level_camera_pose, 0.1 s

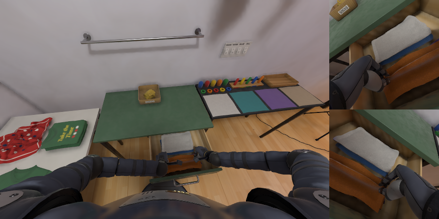R 225 833 215, -11 98 -19, -15 17 97, 0, tips 14 34 124, 22 48 125, 6 50 126, -13 47 121, -27 49 109. L 12 832 182, 17 97 -15, 15 -17 -97, 0, tips 17 -33 124, 21 -48 125, 3 -44 124, -13 -47 122, -27 -49 110. Base. Head 0 52. Camera 1567, 0 79 62, 100 0 0
R556708304489598481485517597000t500500500i500500500m500500500r500500500l500500500 L503708296517597485515483403000t500500500i500500500m500500500r500500500l500500500 B500500500 E500500

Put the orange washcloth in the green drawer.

R556709305490597480485519597000t505536483i496480490m499488494 L503709297517597484515482403001t503468486i498519490m502507496r500499500 E501500
